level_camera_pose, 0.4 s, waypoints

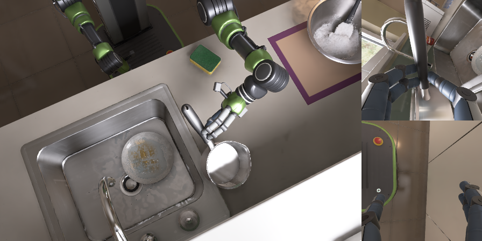R -219 1367 569, 45 89 -6, 53 -32 -79, 126, tips 0 -75 146, 12 74 147, -12 74 147. L 71 866 183, -70 9 -71, -20 93 31, 12, tips 0 17 144, 12 -16 145, -12 -9 141. Camera 1933, 0 97 25, 100 0 0
R445842392545589494553468421126t500500500i500500500m500500500 L518716296430509429480593531012t500500500i500500500m500500500

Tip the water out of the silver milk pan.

R445842393 L537726301430507429504600506001t500478489i500515494m500517490
